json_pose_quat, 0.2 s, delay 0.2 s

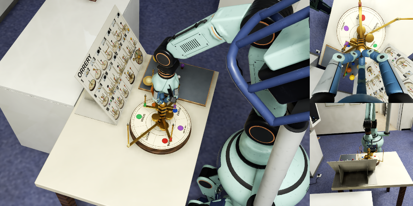R 335 -40 203, 1 0 -100, 99 12 1, 4, tips 0 -10 146, 9 4 146, -8 6 146. Base. Camera 113 698 1265, 19 -54 -82, -92 -38 4
{"arm": {"position": [0.335, -0.040, 0.203], "rotation": [0.002, 0.662, 0.750, 0.002], "gripper": 0.004, "thumb": [0.000, -0.010, 0.146], "index": [0.009, 0.004, 0.146], "middle": [-0.008, 0.006, 0.146]}, "base": [0.000, 0.000, 0.000]}

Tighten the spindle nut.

{"arm": {"position": [0.335, -0.040, 0.204], "rotation": [0.003, 0.920, 0.391, 0.002], "gripper": 0.000, "thumb": [0.000, 0.002, 0.140], "index": [-0.009, -0.002, 0.135], "middle": [0.005, -0.007, 0.135]}}
